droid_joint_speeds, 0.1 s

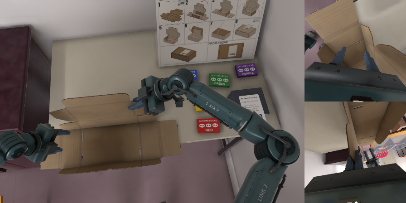R joints 83 56 -81 94 -61 60 -49, 518 -159 955, 14 70 -70, -98 19 -1, 2. L joints 101 41 -111 102 98 -52 101, 495 107 877, 17 -36 -92, 65 -65 38, 55. Torso joints 329. Base. Camera 210 -142 1709, 37 -10 -92, -30 -96 -1

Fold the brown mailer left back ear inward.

[-0.01, 0.00, 0.00, 0.00, 0.00, -0.01, -0.01, 1.00, -0.24, 0.29, 0.09, -0.41, 0.55, 0.25, 0.32, 0.49, 0.003, 0.000, 0.000, 0.00]
